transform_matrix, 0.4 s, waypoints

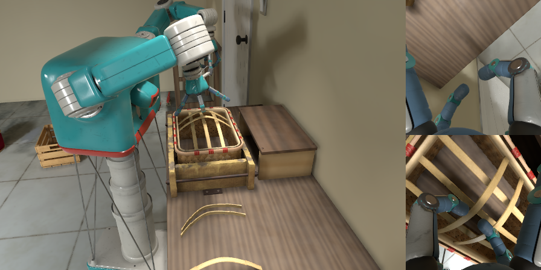R 319 41 180, 21 5 -98, 25 -97 0, 21, tips 0 -17 111, 95 0 110, 0 17 111, -95 0 109. L 296 385 227, 0 0 -100, -97 -25 0, 21, tips 0 17 111, 96 0 109, 0 -17 111, -96 0 109. Base. Camera 467 -929 628, -14 86 -49, 99 14 -3
right matrix: 0.944 0.254 0.212 0.319 0.249 -0.967 0.052 0.041 0.218 0.004 -0.976 0.180; gripper: 0.021; thumb: 0.000 -0.017 0.111; index: 0.095 0.000 0.110; middle: 0.000 0.017 0.111; ring: -0.095 0.000 0.109
left matrix: 0.252 -0.968 -0.001 0.296 -0.968 -0.252 0.001 0.385 -0.001 0.001 -1.000 0.227; gripper: 0.021; thumb: 0.000 0.017 0.111; index: 0.096 0.000 0.109; middle: 0.000 -0.017 0.111; ring: -0.096 0.000 0.109
base: 0.000 0.000 0.000

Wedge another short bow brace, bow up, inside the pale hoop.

right matrix: 0.949 0.255 0.187 0.333 0.251 -0.967 0.045 -0.027 0.192 0.004 -0.981 0.195; index: 0.096 0.000 0.108; middle: 0.000 0.018 0.111; ring: -0.097 0.000 0.107
left matrix: 0.252 -0.968 -0.001 0.296 -0.968 -0.252 0.001 0.385 -0.001 0.000 -1.000 0.227; ring: -0.096 0.000 0.108
